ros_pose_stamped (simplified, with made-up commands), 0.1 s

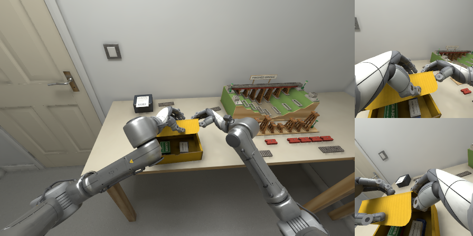R 639 -83 1010, 7 87 -48, 100 -4 8, 3, tips 17 38 133, 24 54 132, 7 61 135, -10 69 130. L 595 -33 1047, 23 -65 -72, -97 -10 -22, 41, tips 14 -21 134, 25 -77 135, 7 -80 135, -11 -82 131. Base. Camera 137 -2 1480, 75 -2 -66, -2 -100 0
right_pose: {position: {x: 0.6392, y: -0.0829, z: 1.0101}, orientation: {x: -0.604, y: -0.612, z: -0.391, w: 0.327}}
right_gripper: {position: 0.0034}
right_thumb: {thumb_x: 0.0166, thumb_y: 0.0380, thumb_z: 0.1334}
right_index: {index_x: 0.0240, index_y: 0.0537, index_z: 0.1318}
right_middle: {middle_x: 0.0069, middle_y: 0.0615, middle_z: 0.1347}
right_ring: {ring_x: -0.0102, ring_y: 0.0686, ring_z: 0.1299}
left_pose: {position: {x: 0.5946, y: -0.0328, z: 1.0470}, orientation: {x: 0.661, y: -0.651, z: 0.334, w: 0.164}}
left_gripper: {position: 0.0413}
left_thumb: {thumb_x: 0.0137, thumb_y: -0.0210, thumb_z: 0.1339}
left_index: {index_x: 0.0248, index_y: -0.0774, index_z: 0.1349}
left_middle: {middle_x: 0.0065, middle_y: -0.0796, middle_z: 0.1353}
left_ring: {ring_x: -0.0110, ring_y: -0.0823, ring_z: 0.1312}
base: {forward: 0.0000, left: 0.0000, turn_left: 0.000}

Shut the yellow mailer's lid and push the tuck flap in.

right_pose: {position: {x: 0.6394, y: -0.0834, z: 1.0062}, orientation: {x: -0.610, y: -0.608, z: -0.387, w: 0.331}}
right_gripper: {position: 0.0000}
right_thumb: {thumb_x: 0.0076, thumb_y: 0.0660, thumb_z: 0.1209}
right_index: {index_x: 0.0230, index_y: 0.0503, index_z: 0.1304}
right_middle: {middle_x: 0.0059, middle_y: 0.0520, middle_z: 0.1306}
right_ring: {ring_x: -0.0100, ring_y: 0.0631, ring_z: 0.1280}
left_pose: {position: {x: 0.5976, y: -0.0325, z: 1.0451}, orientation: {x: 0.666, y: -0.649, z: 0.324, w: 0.173}}
left_gripper: {position: 0.0402}
left_thumb: {thumb_x: 0.0137, thumb_y: -0.0229, thumb_z: 0.1338}
left_index: {index_x: 0.0248, index_y: -0.0790, index_z: 0.1349}
left_middle: {middle_x: 0.0065, middle_y: -0.0781, middle_z: 0.1351}
left_ring: {ring_x: -0.0110, ring_y: -0.0798, ring_z: 0.1312}
base: {forward: -0.0001, left: 0.0000, turn_left: 0.000}
